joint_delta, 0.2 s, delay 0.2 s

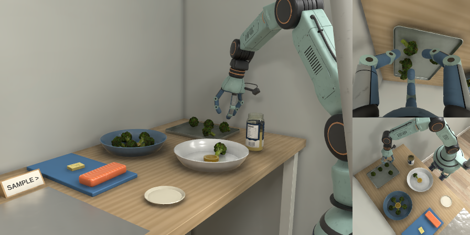R joints 33 20 87 17 54 -112, 488 -272 937, 22 1 -98, 31 95 8, 49, tips 0 -32 147, 28 16 147, -28 16 147. Torso joints 155. Base. Camera -208 927 1238, 61 -76 -23, -78 -62 -1

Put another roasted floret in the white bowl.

R504506495500497491500t500500500i500501500m501499500
